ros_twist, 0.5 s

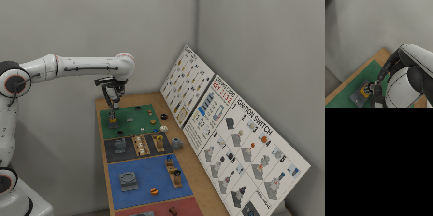R 613 11 90, 1 3 -100, 36 93 3, 3, tips 24 49 154, 26 83 156, 9 62 97, -14 58 86, -30 57 78. Base. Camera -207 -997 800, 66 57 -49, 64 -76 -1

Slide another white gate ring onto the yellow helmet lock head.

twist: {linear: {x: 0.000, y: 0.000, z: -0.050}, angular: {x: 0.00, y: 0.00, z: 0.00}}
gripper: {position: 0.000}
thumb: {thumb_x: 0.000, thumb_y: 0.000, thumb_z: 0.000}
index: {index_x: 0.000, index_y: 0.000, index_z: 0.000}
middle: {middle_x: 0.000, middle_y: 0.000, middle_z: 0.000}
ring: {ring_x: 0.000, ring_y: 0.000, ring_z: 0.000}
little: {little_x: 0.000, little_y: 0.000, little_z: 0.000}
cmd_vel: {linear: {x: 0.000, y: 0.000}, angular: {z: 0.000}}
